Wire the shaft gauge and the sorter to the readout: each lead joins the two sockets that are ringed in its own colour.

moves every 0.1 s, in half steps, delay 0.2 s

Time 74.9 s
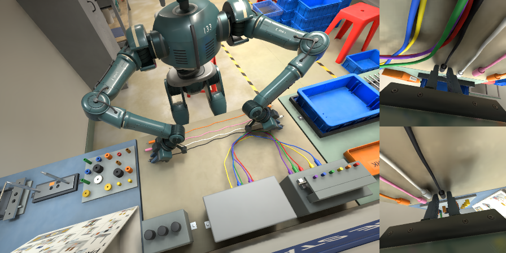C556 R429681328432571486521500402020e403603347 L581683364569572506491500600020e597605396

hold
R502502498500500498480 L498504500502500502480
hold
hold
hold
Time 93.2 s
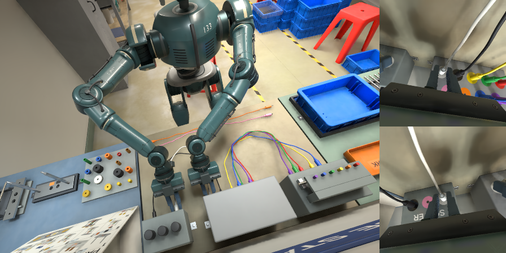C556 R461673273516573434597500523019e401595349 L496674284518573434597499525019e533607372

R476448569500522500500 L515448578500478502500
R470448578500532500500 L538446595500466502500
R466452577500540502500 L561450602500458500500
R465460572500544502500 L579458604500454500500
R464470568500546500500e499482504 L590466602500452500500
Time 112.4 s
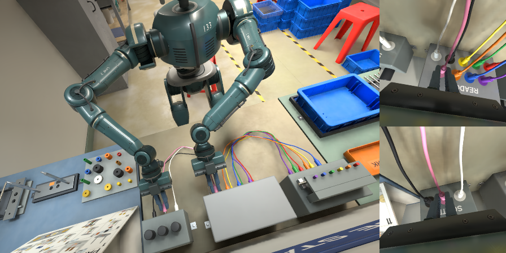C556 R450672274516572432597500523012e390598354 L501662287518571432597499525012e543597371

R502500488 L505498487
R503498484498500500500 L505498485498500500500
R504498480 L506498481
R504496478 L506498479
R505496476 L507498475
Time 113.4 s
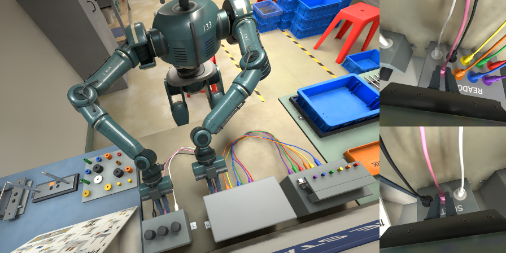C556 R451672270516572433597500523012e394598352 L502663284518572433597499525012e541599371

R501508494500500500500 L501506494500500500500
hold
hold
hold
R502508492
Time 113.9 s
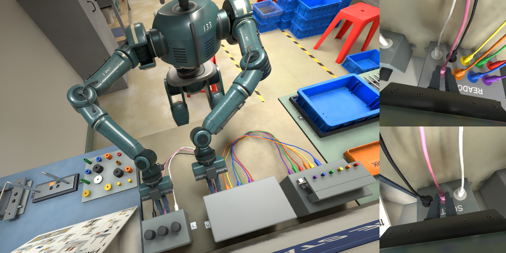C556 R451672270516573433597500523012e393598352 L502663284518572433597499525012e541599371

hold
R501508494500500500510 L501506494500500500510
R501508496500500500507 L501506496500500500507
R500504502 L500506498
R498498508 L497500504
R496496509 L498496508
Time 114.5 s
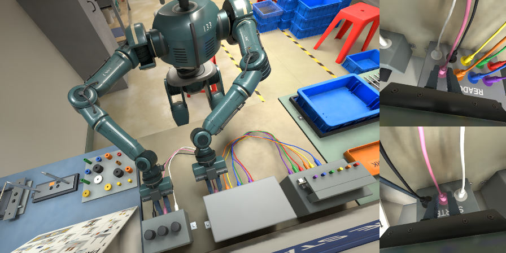C556 R451674269516573433597500523022e394599352 L502664283518572433597499525022e541599371

R496494509 L498492510
R494482519 L498482518
R489466533 L493468533
R479448551 L493454554
R470432567 L494444572
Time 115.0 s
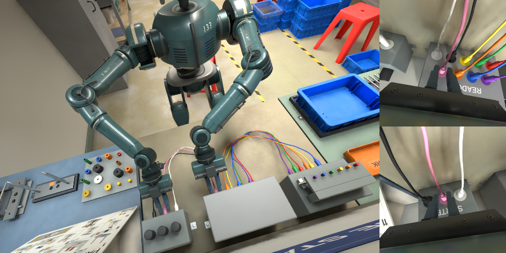C556 R450672272516572433597500523019e391598353 L501662286518572433597499525019e542597371

R464422576500500500531 L495440585500500500531
R459420580 L499444587
R459426573 L502456582
R463436562 L505470568
R470450545 L506480552
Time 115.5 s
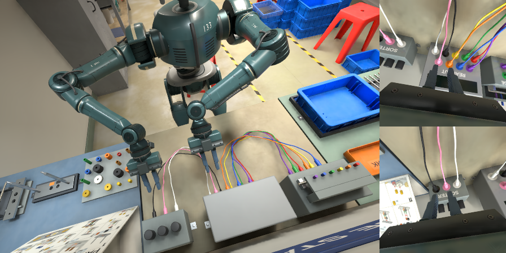C556 R442655290516572433597500523029e374591366 L500648304518572433597499524029e552583374

R480466531 L505488536
R486480518 L504494521
hold
hold
R500500500
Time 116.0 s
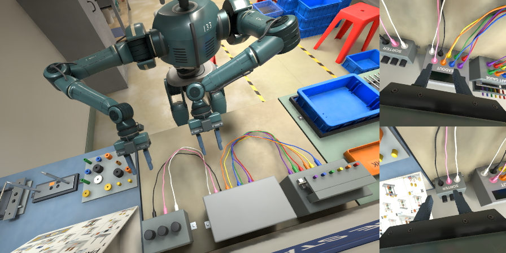C556 R436643301516573433597500523050e365591378 L501643317518572433597499525050e557577376

hold
hold
hold
hold
hold
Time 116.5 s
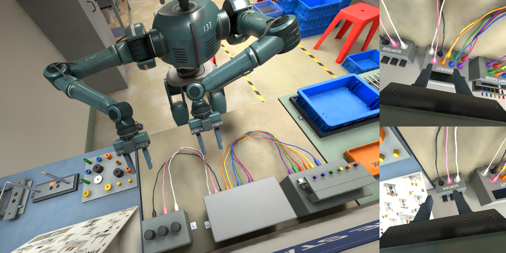C556 R435643301516573433597500523050e365591379 L501643317518572433597499525050e557577376

hold
hold
hold
hold
hold
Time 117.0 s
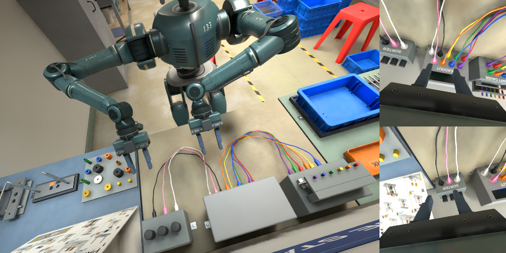C556 R435643301516573433597500523050e365591379 L501643317518572433597499525050e557577376

done
